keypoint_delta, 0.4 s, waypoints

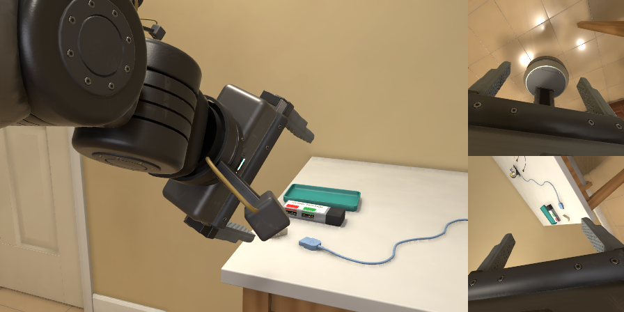R 40 151 443, 49 49 72, -51 83 -22, 110. L -224 135 938, 0 100 0, 49 0 -87, 110. Camera 377, 0 27 96, 100 -1 0

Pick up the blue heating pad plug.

R491546550480400496600439510 L500500500
